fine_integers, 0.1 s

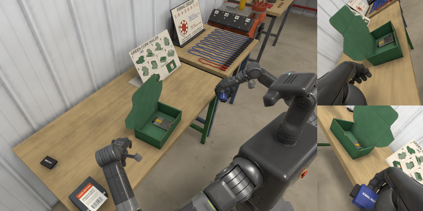R 439 -251 953, 7 6 -100, 71 70 9, 38, tips 15 16 124, 20 70 126, 3 69 125, -13 69 122, -28 65 109. L 439 400 954, 6 -6 -100, -71 70 -9, 75, tips 15 -2 124, 21 -92 125, 4 -92 125, -12 -92 122, -27 -92 108. Base. Camera -66 596 1796, 56 -42 -71, -60 -80 0
43937,-25087,95340,11900,28652,1276,3838,1499,1607,12438,1978,6963,12557,342,6926,12519,-1274,6858,12208,-2800,6479,10932,43896,39962,95368,-11923,28695,-1232,7539,1469,-152,12405,2134,-9202,12528,401,-9180,12498,-1239,-9241,12193,-2704,-9247,10800,0,0,0

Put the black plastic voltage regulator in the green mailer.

43826,-25219,95381,11905,28646,1305,2375,1530,6017,10841,1981,4437,11722,426,5525,12021,-1236,6112,12038,-2795,6471,10931,43770,39799,95471,-11918,28683,-1211,7564,1479,-128,12402,2130,-9222,12526,406,-9200,12499,-1235,-9262,12192,-2738,-9367,10815,1023,1971,-206
